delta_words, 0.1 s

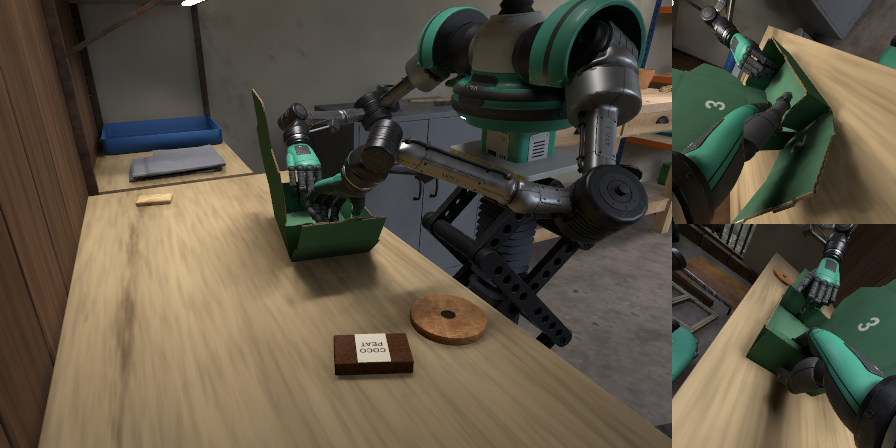R -57 371 990, 6 98 -19, 26 -20 -94, 4, tips 15 43 122, 21 61 124, 4 62 124, -12 62 121, -28 64 109. L -7 344 727, -29 95 -8, 30 1 -96, 0, tips 64 -96 80, 22 -73 101, 5 -75 107, -12 -70 101, -31 -62 87. Base. Camera 1241, 0 40 92, 100 1 0

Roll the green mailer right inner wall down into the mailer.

R right 1 down 1 near 1 tipaway 6 cw 1 tipleft 2 close 4t502518492i499487495m500493497r500497499l500496499 L right 2 up 27 near 1 tipaway 1 tipright 2t500500500i501500501m499500501r500500500l500500499 B500500500
